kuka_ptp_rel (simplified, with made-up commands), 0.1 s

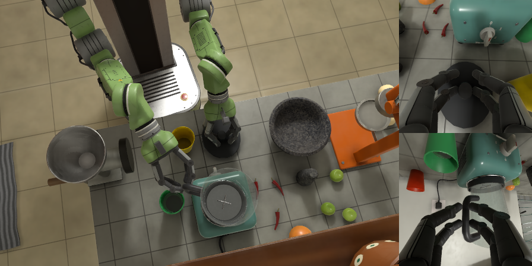R joints -14 9 39 79 161 74 68, 729 -35 1162, 87 24 -44, -26 97 1, 10, tips 18 -13 147, 18 13 146, -18 13 147, -18 -13 147. L joints -7 -9 43 84 149 99 -120, 611 131 1000, 58 -7 -81, -12 -99 0, 23, tips 18 20 147, 18 -19 146, -18 -20 146, -18 20 146. Torso joints 788. Camera 853 -33 2043, -26 9 -96, 33 94 0

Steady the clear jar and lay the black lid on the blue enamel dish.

R: GRIP(21.9)
R: SET_thumb({thumb_x 0.0, thumb_y -4.4, thumb_z 0.0})
R: SET_index({index_x 0.0, index_y 4.4, index_z 0.0})
R: SET_middle({middle_x 0.0, middle_y 5.0, middle_z 0.5})
R: SET_ring({ring_x 0.0, ring_y -5.5, ring_z 0.0})
L: GRIP(34.8)
L: SET_thumb({thumb_x 0.0, thumb_y 3.9, thumb_z 0.0})
L: SET_index({index_x 0.0, index_y -3.6, index_z 0.0})
L: SET_middle({middle_x 0.0, middle_y -5.1, middle_z 0.1})
L: SET_ring({ring_x 0.0, ring_y 4.5, ring_z 0.5})
